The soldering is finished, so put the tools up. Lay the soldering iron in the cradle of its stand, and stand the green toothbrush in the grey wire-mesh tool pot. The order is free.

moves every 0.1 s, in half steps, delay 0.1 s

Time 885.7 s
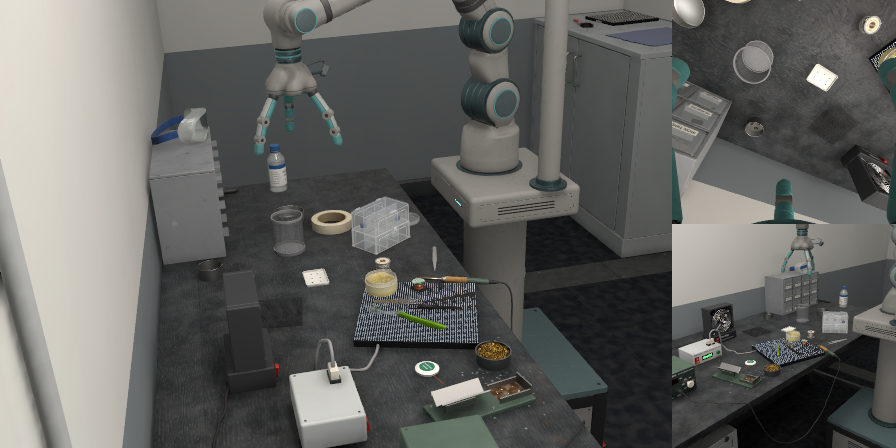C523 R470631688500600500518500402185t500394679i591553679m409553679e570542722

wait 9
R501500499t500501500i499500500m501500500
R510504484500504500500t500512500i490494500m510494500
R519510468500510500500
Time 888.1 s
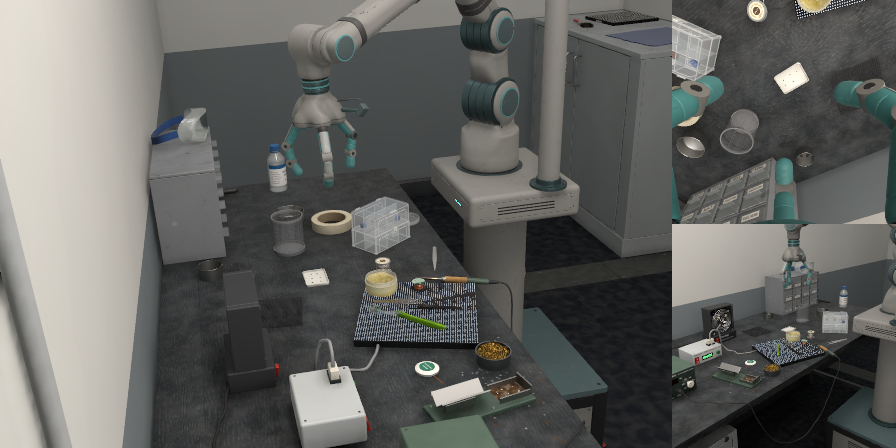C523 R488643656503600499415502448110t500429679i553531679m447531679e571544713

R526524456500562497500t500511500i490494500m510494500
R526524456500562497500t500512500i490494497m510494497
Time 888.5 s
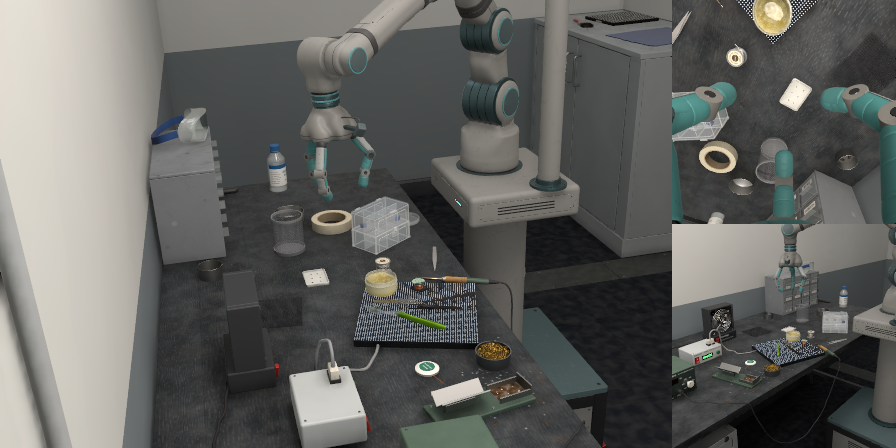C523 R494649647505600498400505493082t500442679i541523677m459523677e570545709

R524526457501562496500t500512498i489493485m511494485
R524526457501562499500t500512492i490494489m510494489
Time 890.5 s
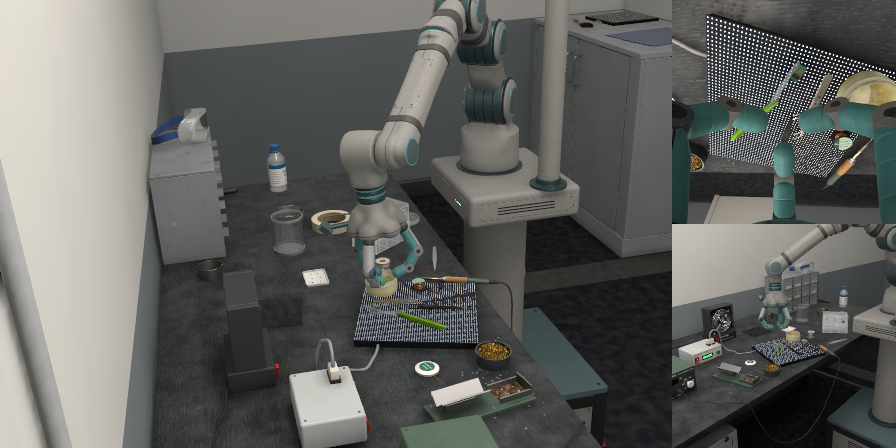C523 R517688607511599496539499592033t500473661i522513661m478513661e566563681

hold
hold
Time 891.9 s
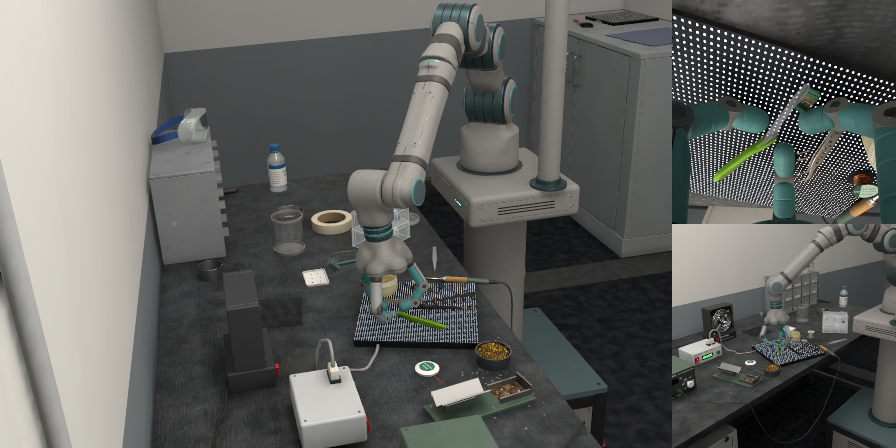C523 R519707606511599496538500593032t500473661i522513660m478513661e563571675

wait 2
Rt500505500i497498501m504497500
hold
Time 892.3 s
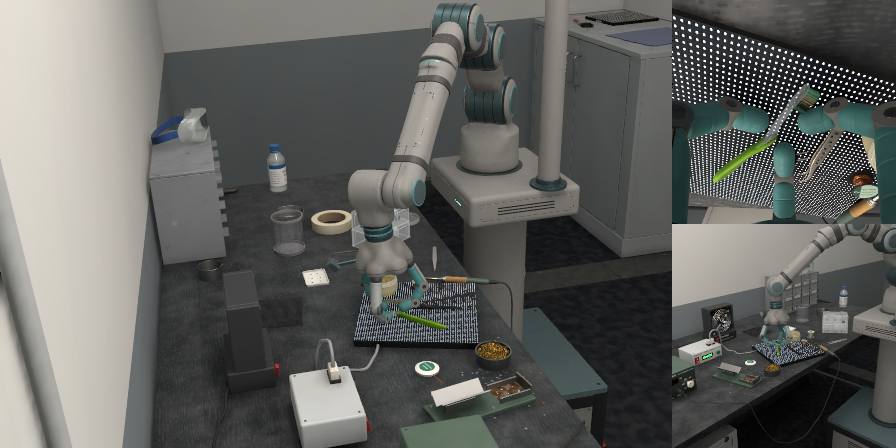C523 R519707606511599496538500593031t500474661i521513660m478513661e563571675

Rt500505500i497498501m504497500
Rt500504500i497498501m505497500
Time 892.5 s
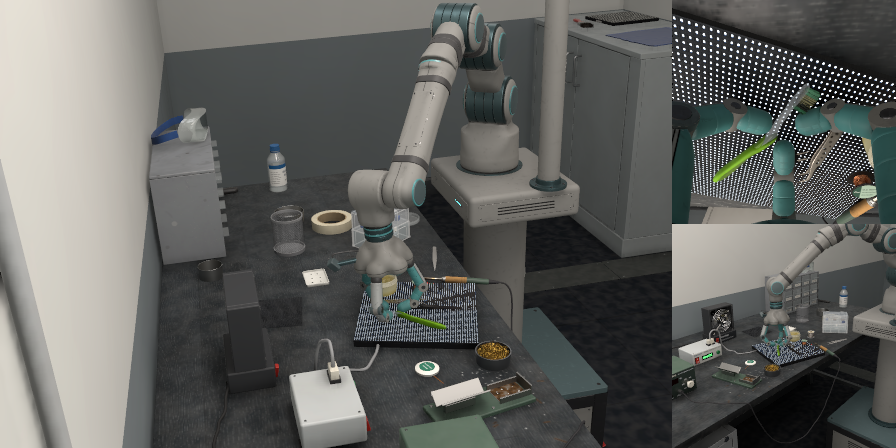C523 R519707606511599496538500593025t500478661i519511660m481511661e563571675

Rt500504500i497498501m505498500
Rt500504500i497498501m505498500
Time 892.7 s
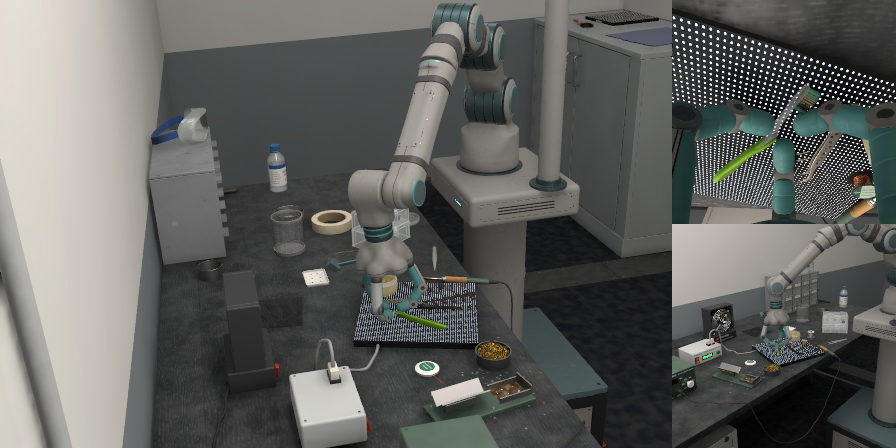C523 R519707606511599496538500593019t500481661i516510660m484509661e563571675

Rt500504500i497498501m505497499
Rt500499500i497498501m505497499
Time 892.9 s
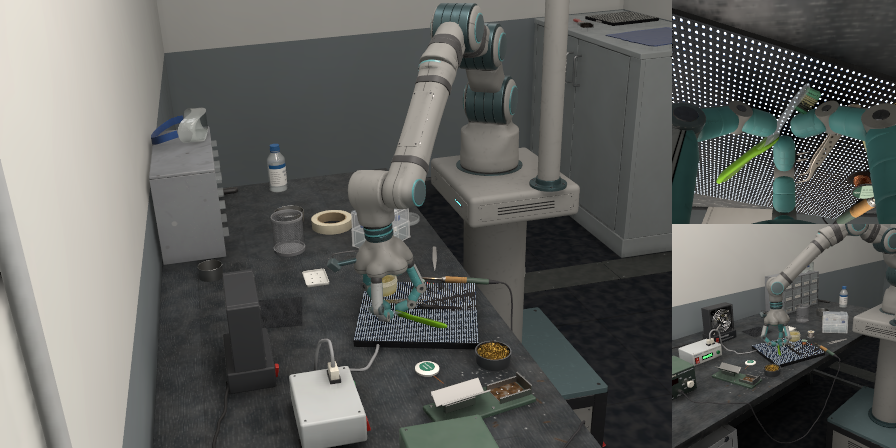C523 R519707606511599496538500593014t500482661i514509660m486509661e563571675

Rt500499500i497498501m500499499
Ri497498501m499500499
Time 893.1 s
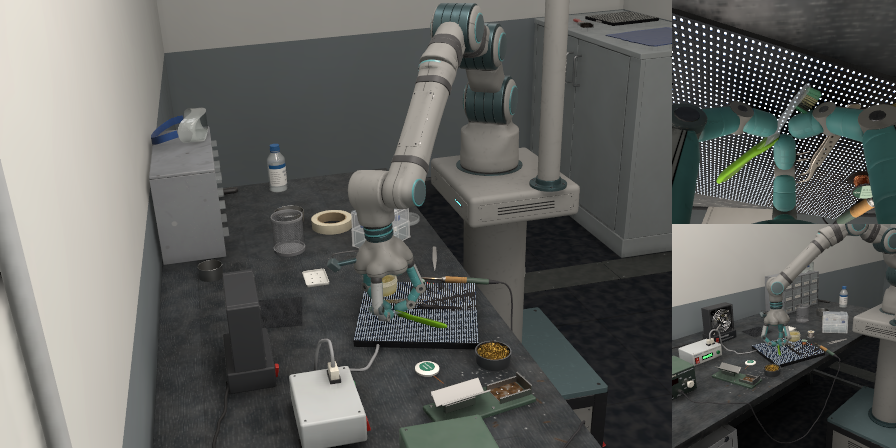C523 R519707606511599496538500593013t500481661i512507660m488508661e563571675

Ri497498501
Ri497498501
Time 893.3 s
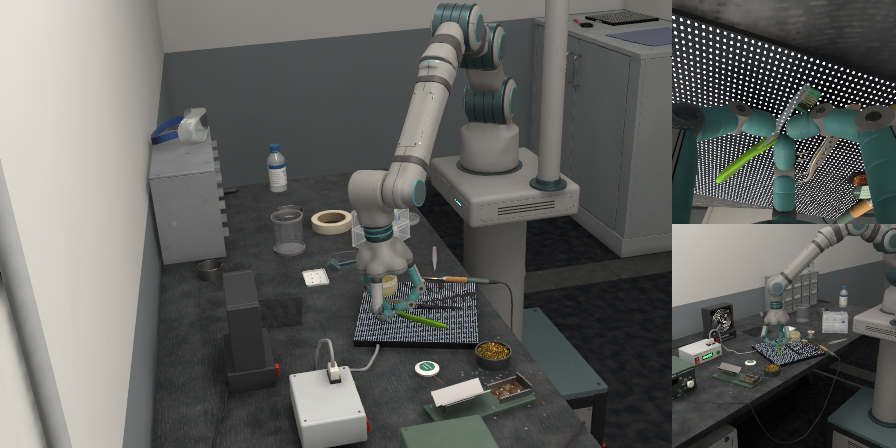C523 R519707606511599496538500593012t500481661i510506660m486508661e563571675

Ri497498501
Ri499499501
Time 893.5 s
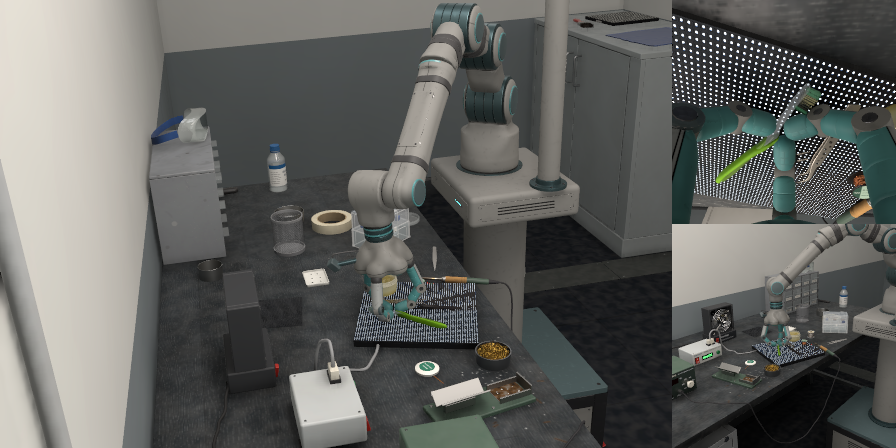C523 R519707606511599496538500593011t500481661i508505661m486508661e563571675

Rt500502499i499499499m502498499
Rt500504498i498498497m504497497
hold
R500500500
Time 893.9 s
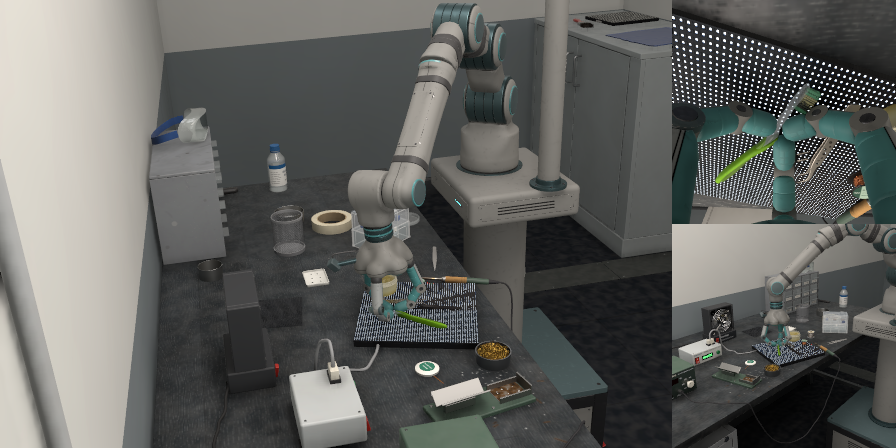C523 R519707606511599496538500593008t500482660i508505660m488508660e563571675

Rm502498499
Ri498498498
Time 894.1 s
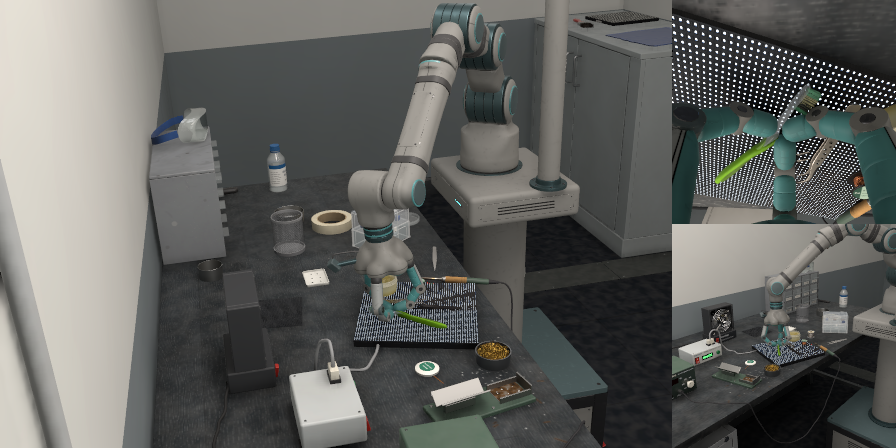C523 R519707606511599496538500593008t500482660i508505660m489508659e563571675

Rt500502499i499498499m500498500
R500498500
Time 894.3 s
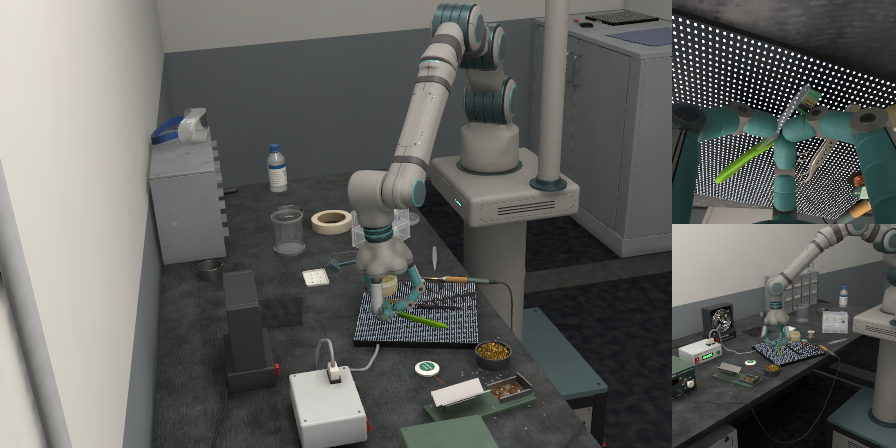C523 R519707606511599496538500593008t500482660i508505660m489508660e563571675

R500488500
R499476501
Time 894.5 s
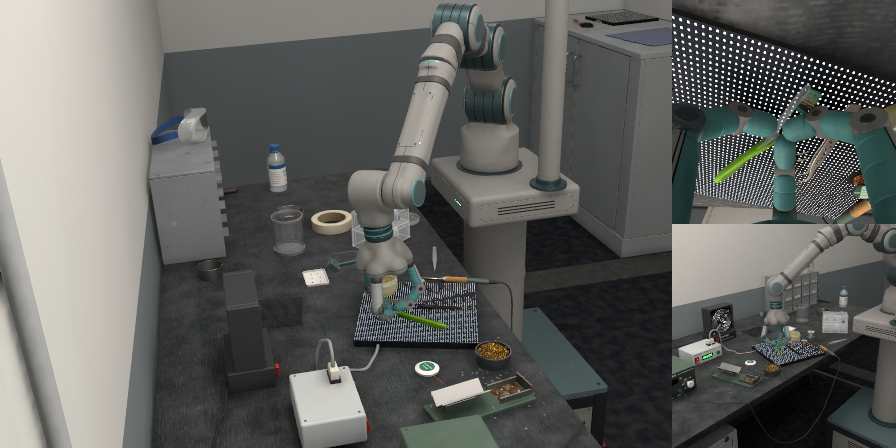C523 R519706606511599496538500593008t500482661i508505660m489507660e563571675

R496458504
R495444509497500500500
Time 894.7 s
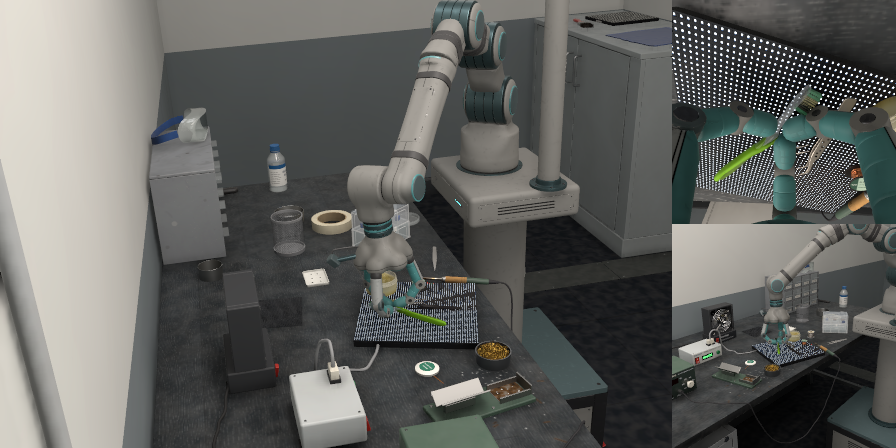C523 R519702607511599496538500593008t500482661i508505660m489507660e564568677

R490428516494500503500
R486420526490502507500
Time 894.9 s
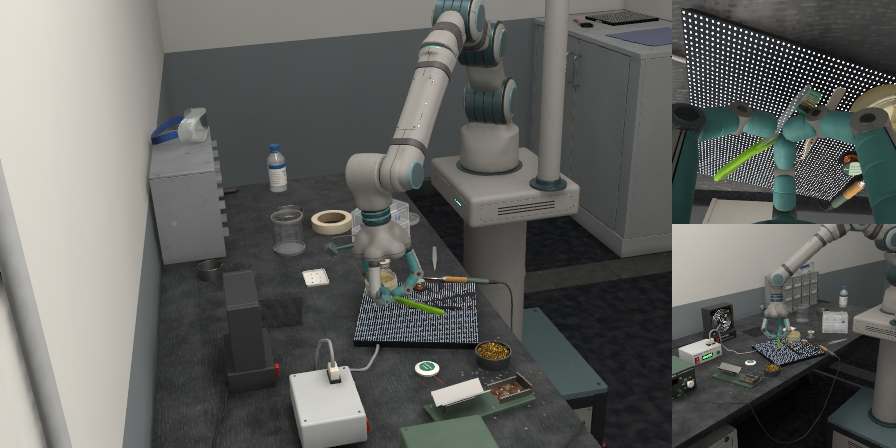C523 R518695608510599493538502593008t500482661i508505660m489507660e565564681

R481418534481506515500e529426574
R477422544474508519500e535420585
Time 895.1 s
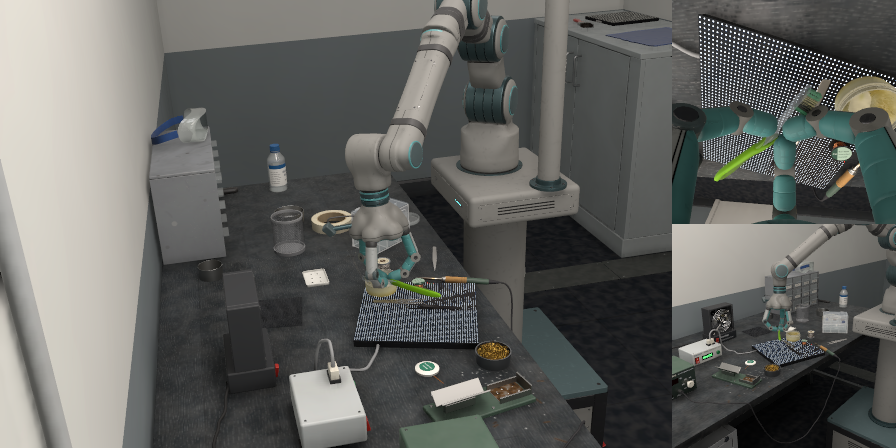C523 R516688610507599489539508592008t500482661i508505660m489507660e567560685

R474430550471508525500e543426594
R473436552470510529500t500503498i499497498
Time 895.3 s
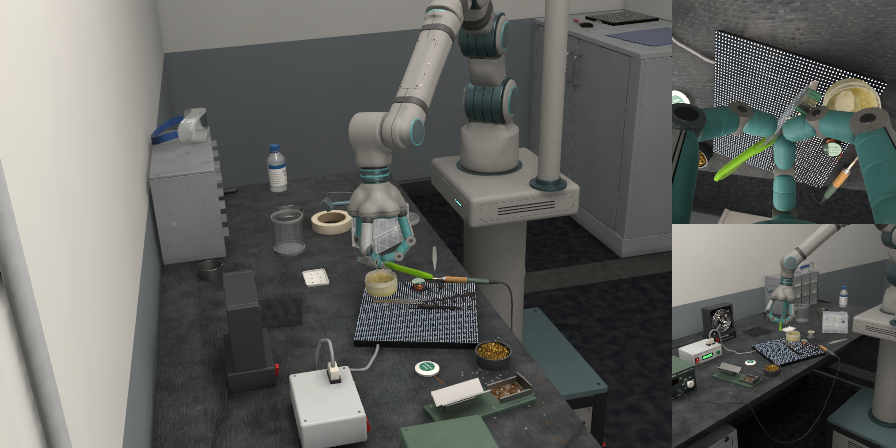C523 R512678616495597475540525588008t500482661i508505660m489507660e573547700

R470442557467510532500i498497498
R466444564464512535500m501498499
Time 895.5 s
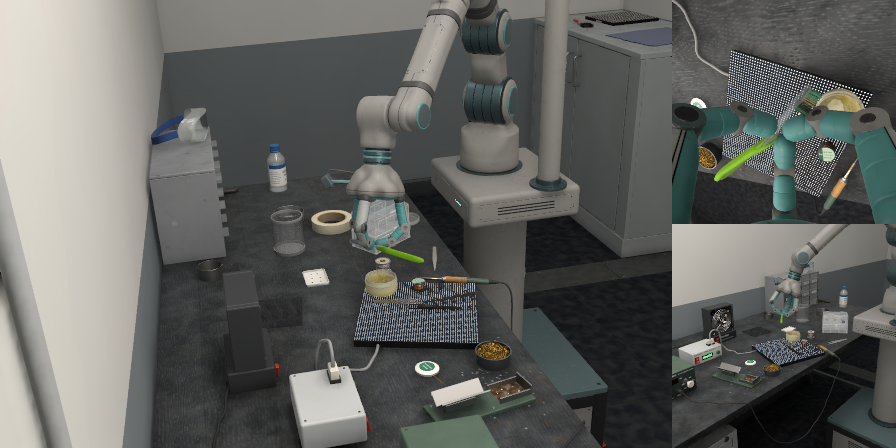C523 R508671622483591463540541582008t500482660i508505660m489507660e579542711

R464448570463512536500
R459452575461512538500
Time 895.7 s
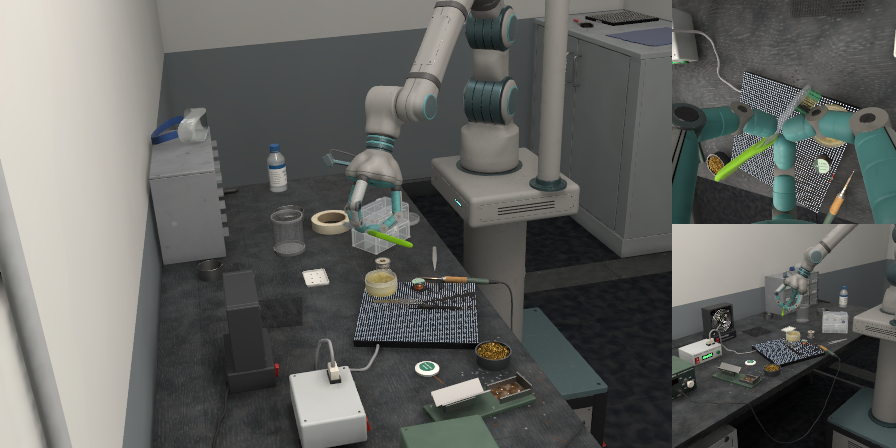C523 R505666627473585454538553576008t500482660i508505660m489507660e582541716

R455458579460512539500
R452462582464512543500
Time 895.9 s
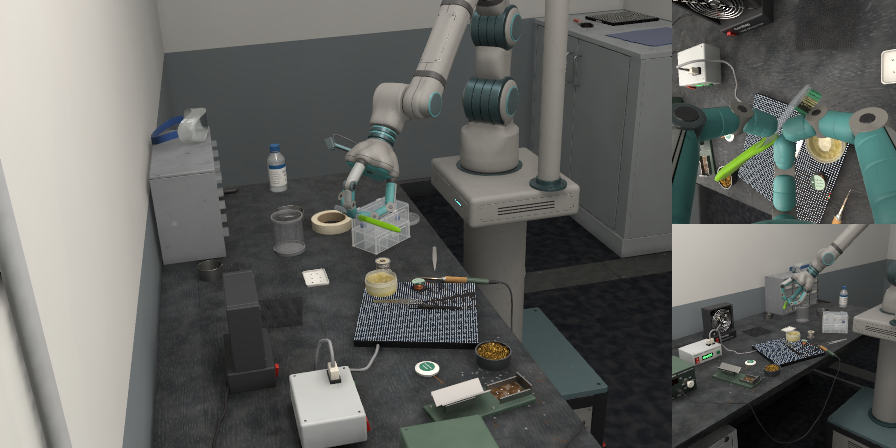C523 R499659637456568442531572562008t500482660i508505660m489507660e590539730

R451468580470516546500e523512531
R459476563484520543500e510514512
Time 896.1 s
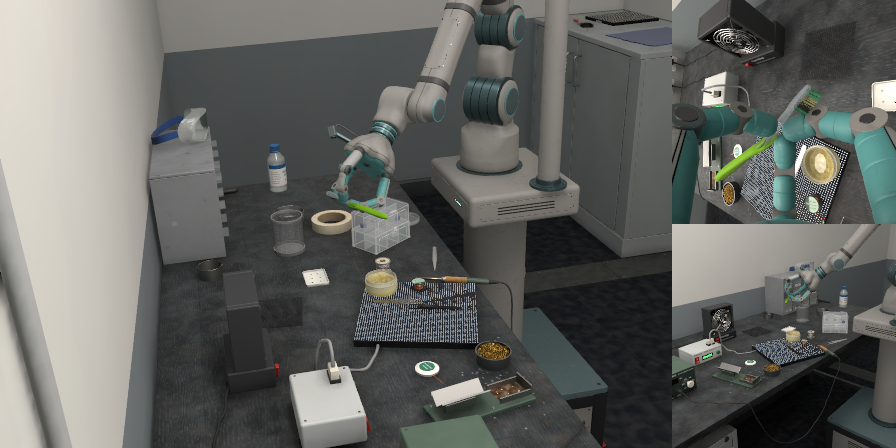C523 R493655646443553437521583551008t500482660i508505660m489507660e593540734

R471484545500520538500
R475488535506520534500
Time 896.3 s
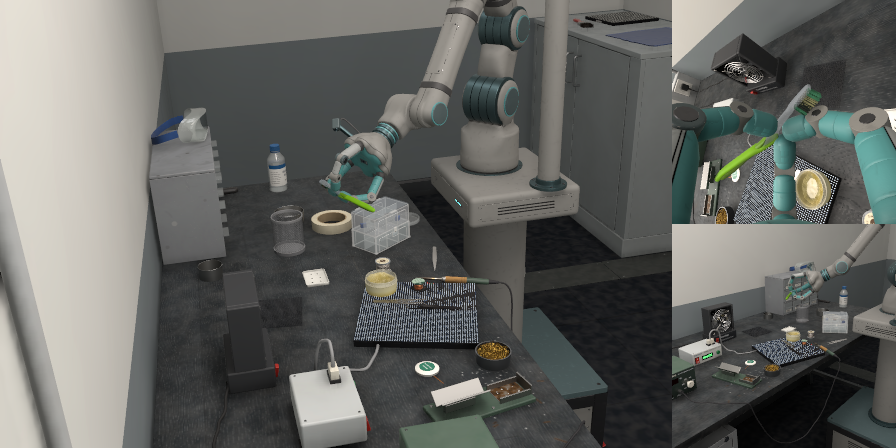C523 R490653651432543441512587549008t500482660i508505660m489507660e593541734

R477492533509524534500
R475492535518530536500
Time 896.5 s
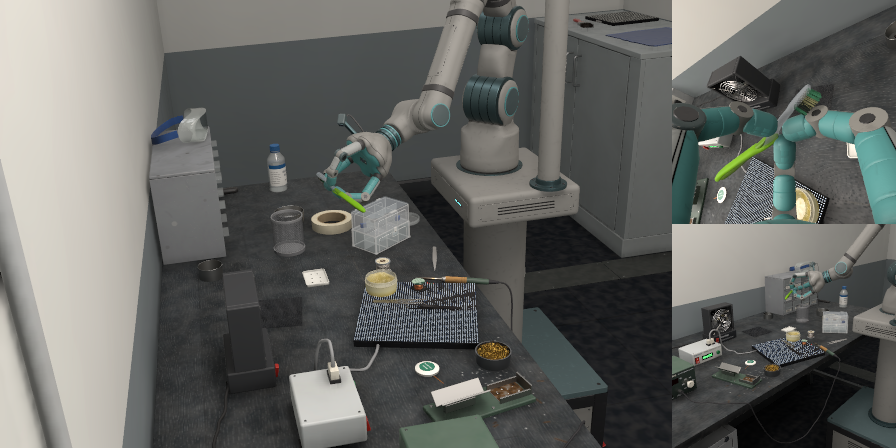C523 R487651655422535448505586550008t500482660i508505660m489507660e591541732

R474490536528534538500
R471490536538538533500t500504498m500497500
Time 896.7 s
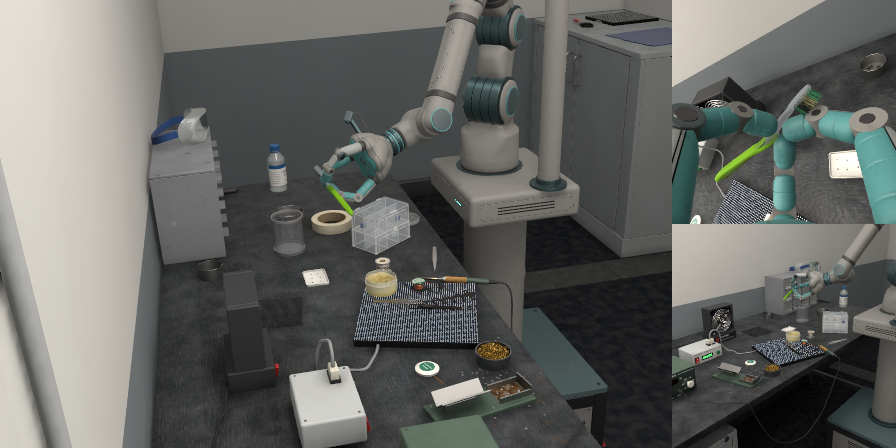C523 R484650660412528461500581558008t500482660i508505660m489507660e588541727

R471490536545544529500
R471492536551548519500
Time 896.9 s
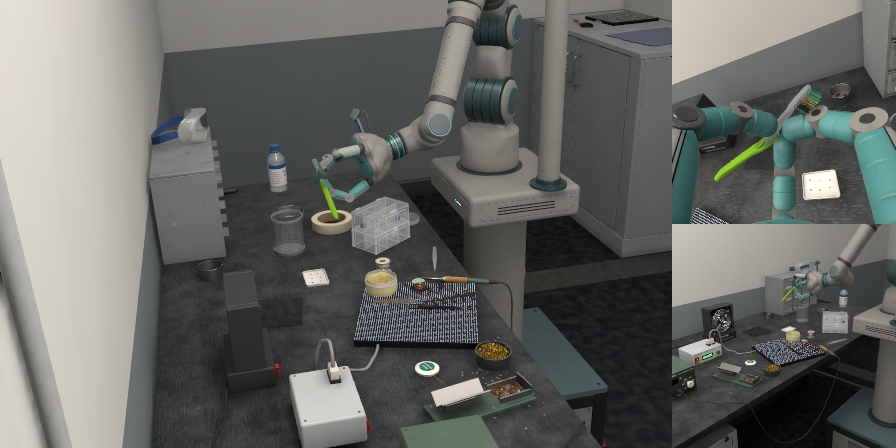C523 R480648665405522480502571571008t500483661i508505660m488507660e584542720

R470492538555550506500
R467492538555550497500
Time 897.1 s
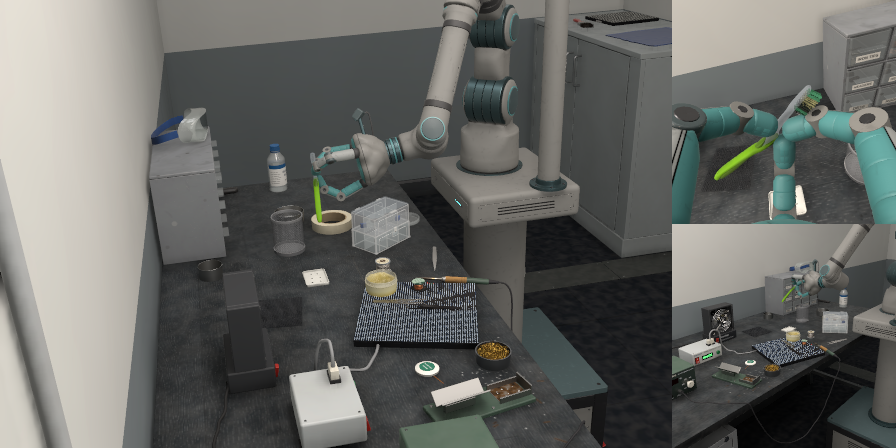C523 R477647671402521503514555582007t500483661i508505660m488507661e580543714

R464494540555550492500
R461494543555552483500
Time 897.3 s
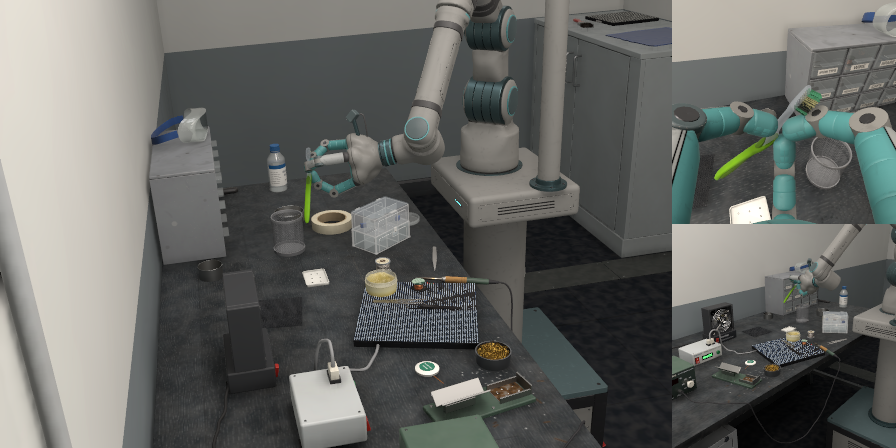C523 R475647675404521520527542587007t500483661i508505660m488507661e578544711

R457494548549552478500
R452496556542546476500
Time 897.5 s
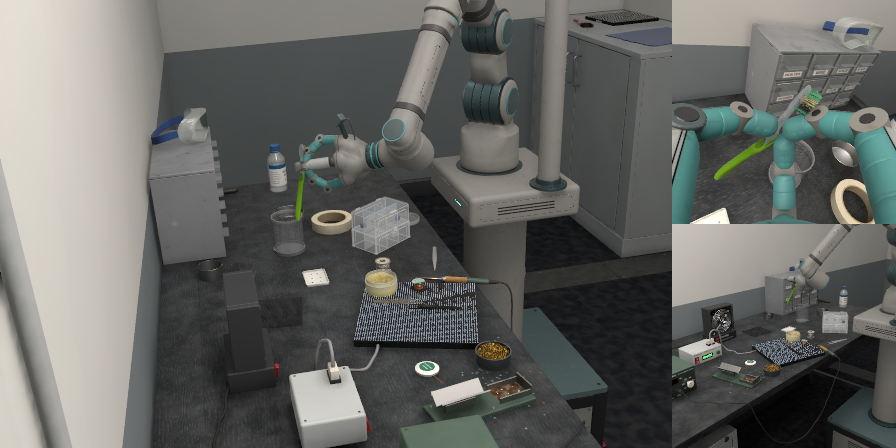C523 R471646681412521542546521586007t500483661i508505660m488507661e572547705

R449498565535540475500
R452498562525530480500
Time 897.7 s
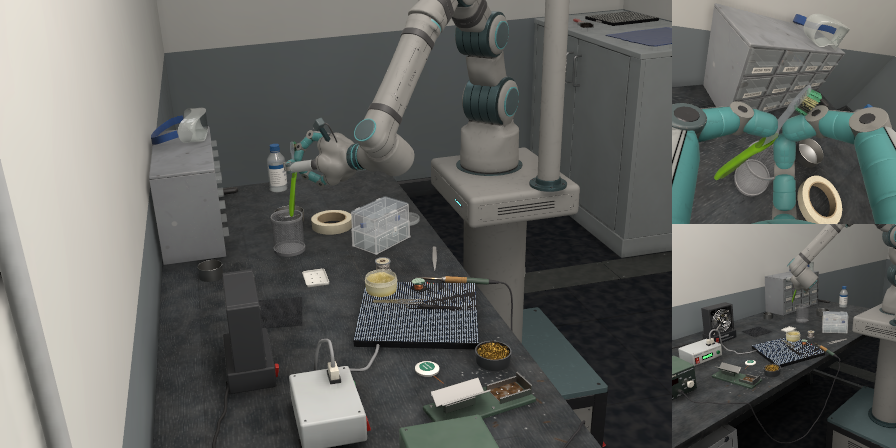C523 R464646690425521563564500577007t500483661i508505660m488507661e562552699

R459500555515520487500
R471502542508510494500
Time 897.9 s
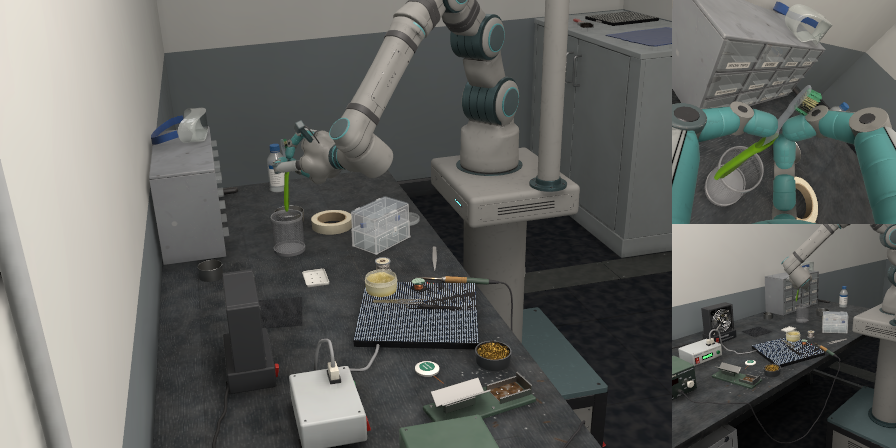C523 R461646695430521569569493572007t500483661i508505660m488507661e560553699

R481502529504506496500
R488500516
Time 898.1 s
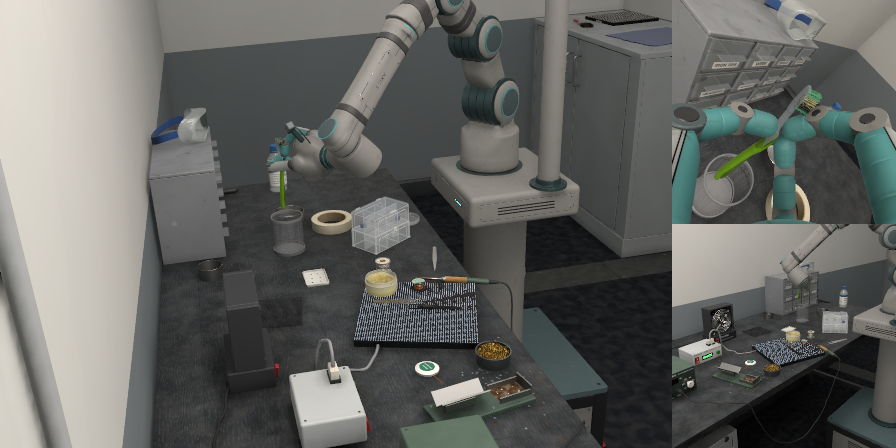C523 R458646700434521572572489569007t500483661i508505660m488507661e556554700

hold
hold
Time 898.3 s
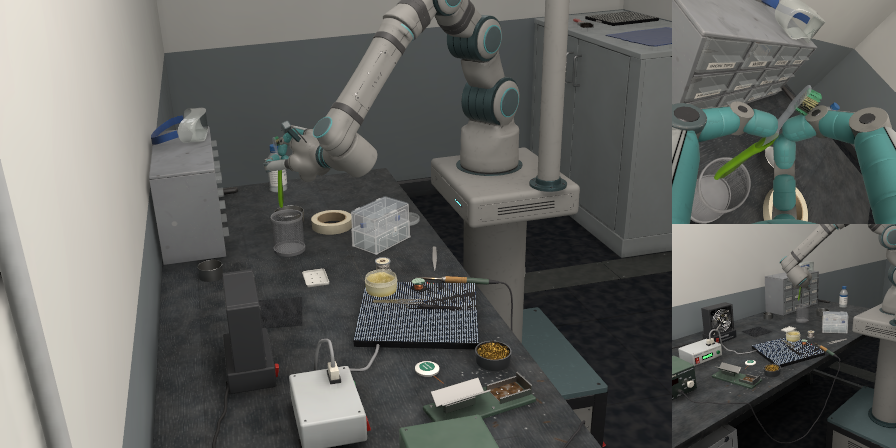C523 R457646701434521572572489569007t500483661i508505660m488507661e555554700

hold
R507514507501500499500
R515528517503498497500
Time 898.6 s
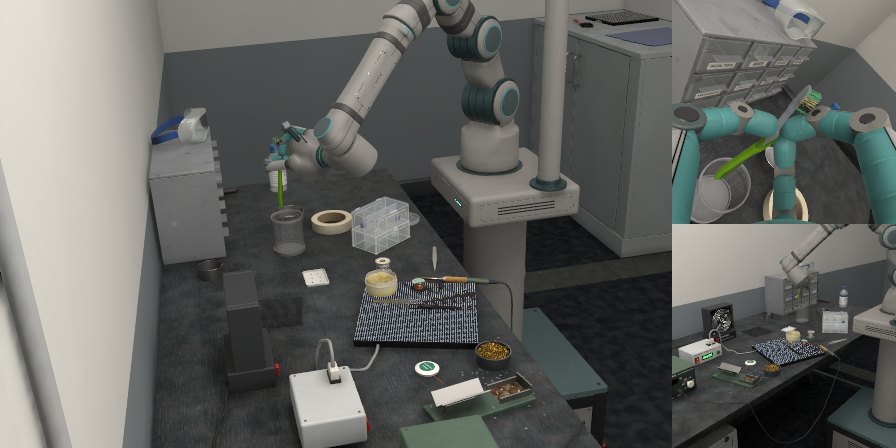C523 R457646701434521572572489569007t500483661i508505660m488507661e555554700

R518546522504498496500
R516556521504498496500
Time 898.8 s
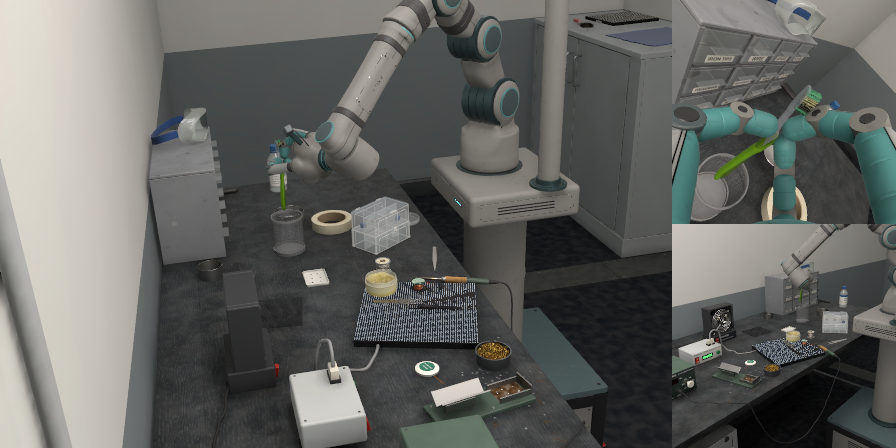C523 R459650703434521572571487569007t500483661i508505660m488507661e554555699

R516568518504500496500
R513570515504500496500
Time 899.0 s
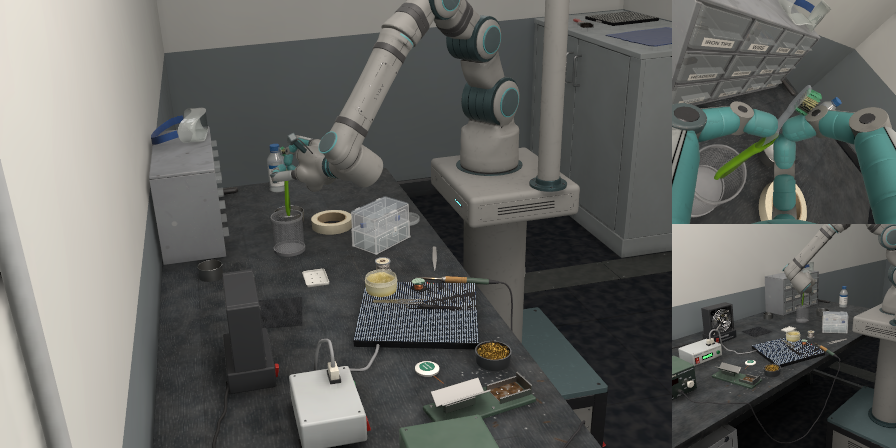C523 R461655705434521572570485569007t500483661i508505660m488507661e553557698

R509566511
R504558507
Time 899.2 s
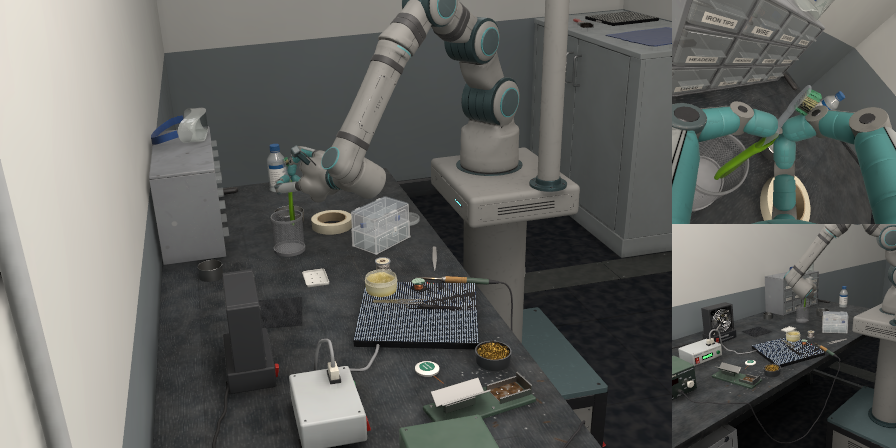C523 R462663706434521572570483569007t500483661i508505660m488507661e550560696

R503548503
R503538503
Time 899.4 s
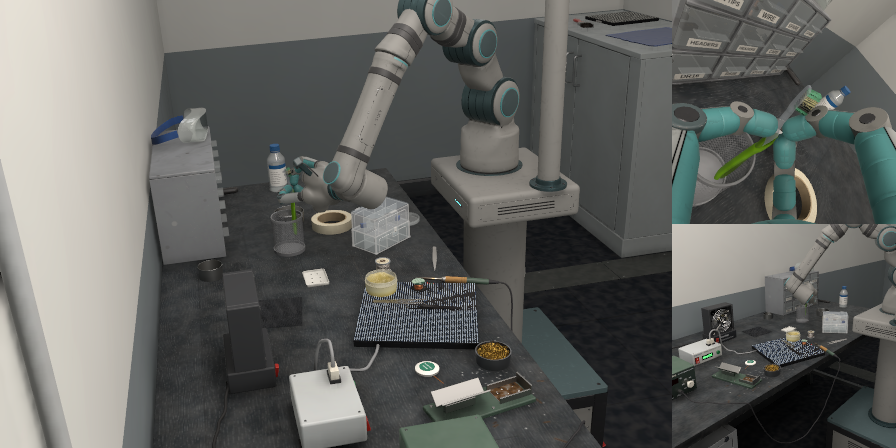C523 R463671707434521572570482569007t500483661i508505660m488507661e546566692

R501526501
R500518500
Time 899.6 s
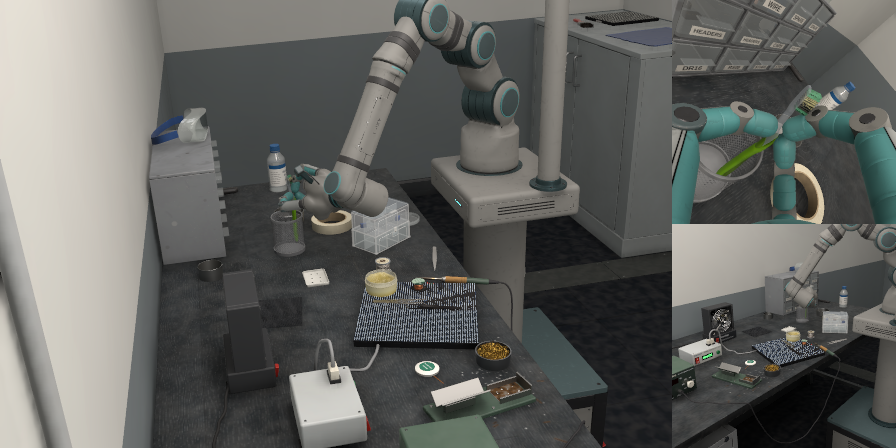C523 R463675708434521572570482569007t500483661i508505660m488507661e545568691

hold
R500502500
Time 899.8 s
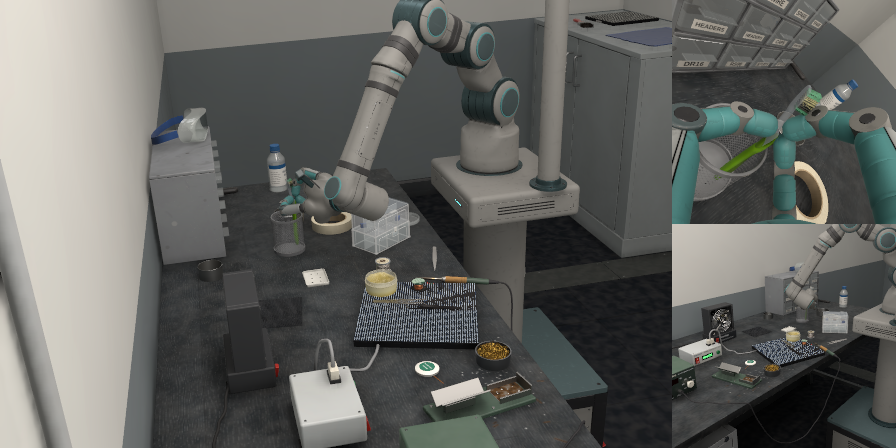C523 R463677707434521572570482569007t500483661i508505660m488507661e545569691

hold
R500500500
Rt500502498i499497498m500498499
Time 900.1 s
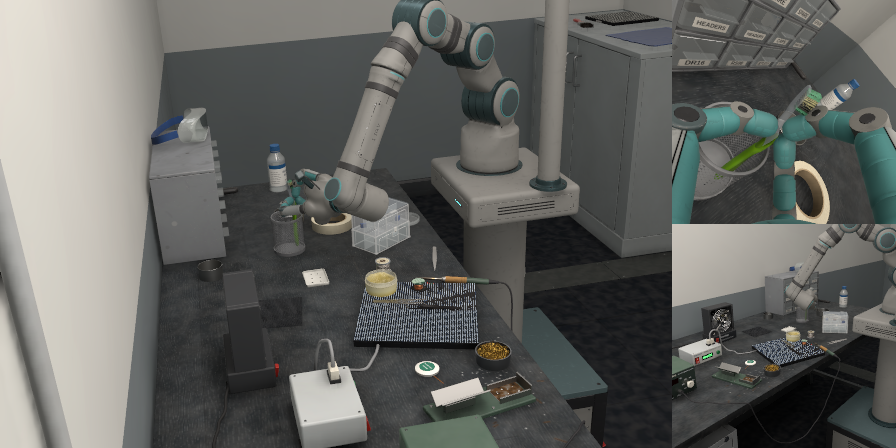C523 R463677707434521572570482569007t500483661i508505660m488507661e545569691

Rt500501500i500499500m500499500
Rt500499500i501501500m499501500
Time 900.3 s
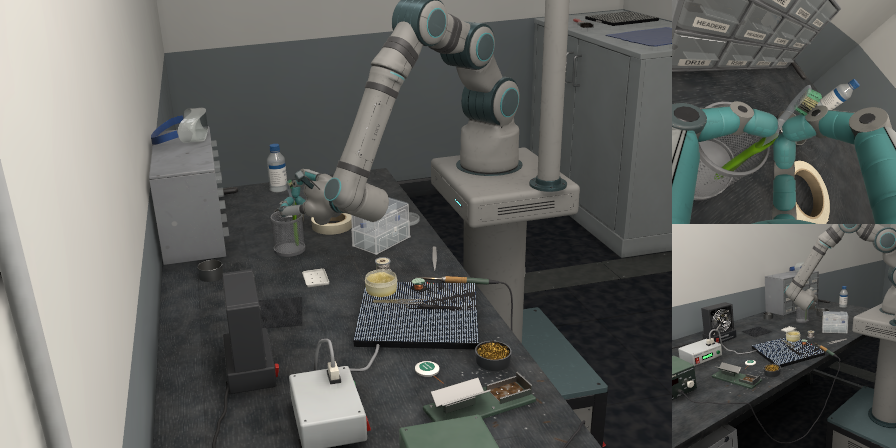C523 R463677707434521572570482569008t500482661i508505660m488507660e545569691

Rt500497500i503502500m497502500
Rt500495500i505503500m495503500
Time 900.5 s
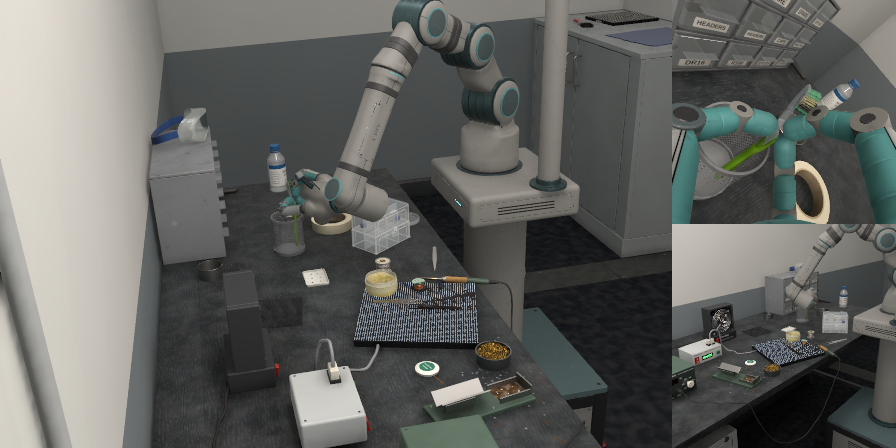C523 R463677707434521572570482569010t500481661i508506660m488508660e545569691

Rt500489499i515508500m489505500
Rt500494500i513507501
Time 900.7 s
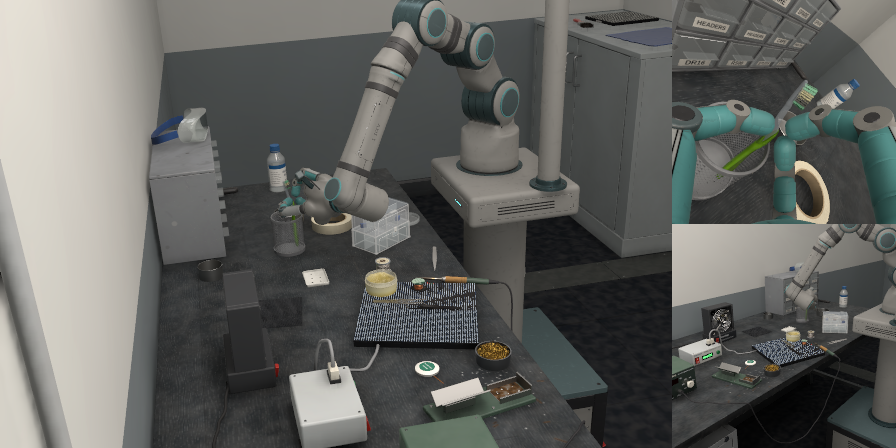C523 R463677707434521572570482569020t500476661i513508660m484510660e545569691

Ri509505501m494503501
hold
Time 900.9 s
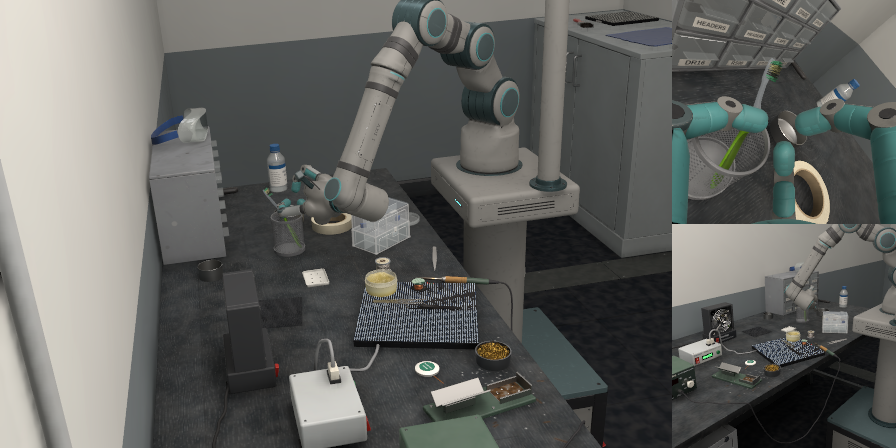C523 R463677707434521572570482569032t500473661i521512660m478512660e545569691

Rt500501500i501500500
hold
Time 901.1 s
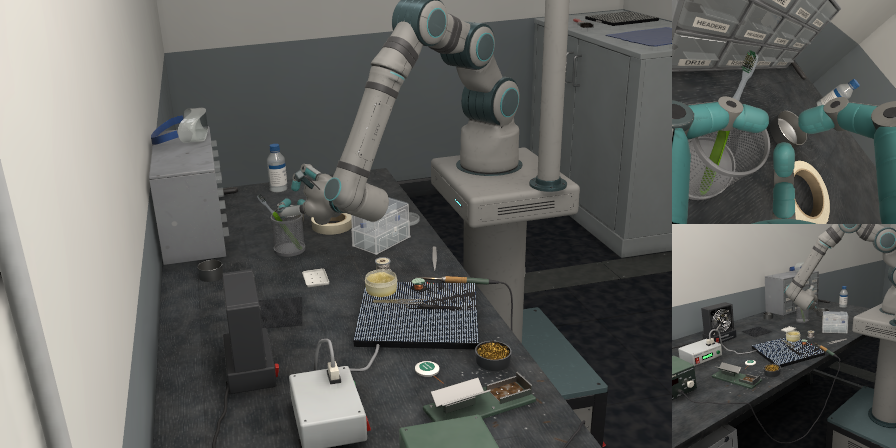C523 R463677707434521572570482569033t500474661i522513661m478513661e545569691

hold
R506490494499498501500
R511480488497496503500
R521468481496496504500
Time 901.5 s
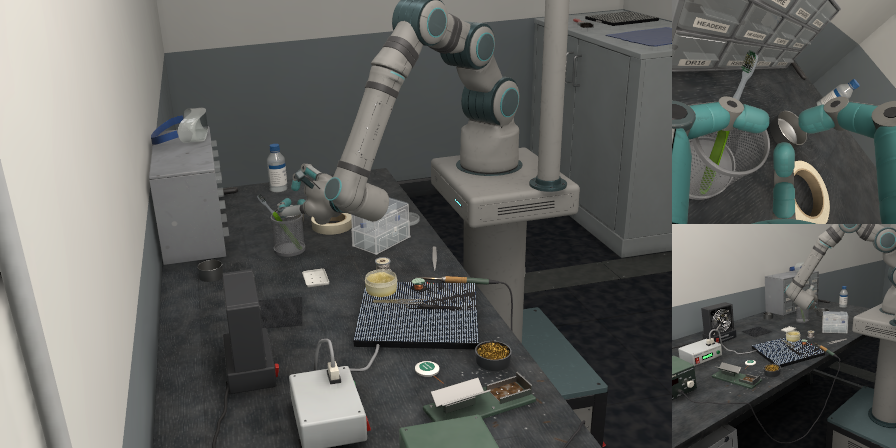C523 R464675707433521571570483570033t500474661i522513661m478513661e547567691

R531456477496494504500
R542444468493490507500
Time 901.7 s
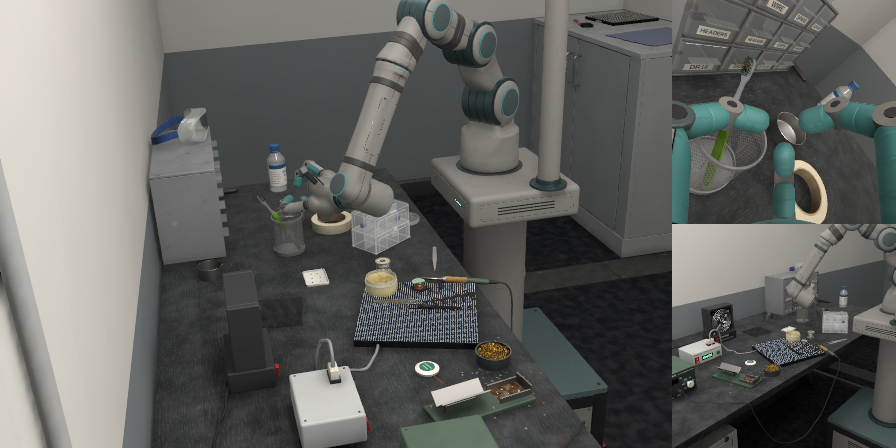C523 R465673705432521570569485571033t500474661i522513661m478513661e548565692

R551440463490484510500
R554448466481470515500
